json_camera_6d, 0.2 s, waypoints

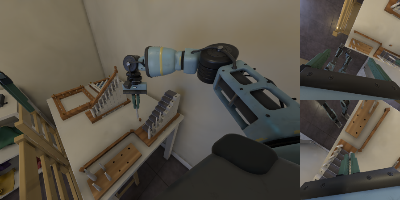R -70 31 522, 1 92 38, -100 1 -2, 6. L -320 47 195, 0 79 61, 54 -51 66, 110. Base. Head -29 38. Camera 607, 0 -79 -62
{"right": {"position": [-0.070, 0.031, 0.522], "rotation": [0.020, 0.382, -0.924, -1.000, 0.015, -0.016], "gripper": 0.006}, "left": {"position": [-0.320, 0.047, 0.195], "rotation": [-0.840, -0.333, 0.429, 0.543, -0.513, 0.665], "gripper": 0.110}, "base": [0.000, 0.000, 0.000], "head": [-0.512, 0.663]}

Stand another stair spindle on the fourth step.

{"right": {"position": [0.010, -0.022, 0.522], "rotation": [0.023, 0.382, -0.924, -1.000, 0.011, -0.020], "gripper": 0.000}, "left": {"position": [-0.320, 0.046, 0.194], "rotation": [-0.840, -0.333, 0.429, 0.543, -0.513, 0.665], "gripper": 0.110}, "base": [0.000, 0.000, 0.000], "head": [-0.513, 0.663]}
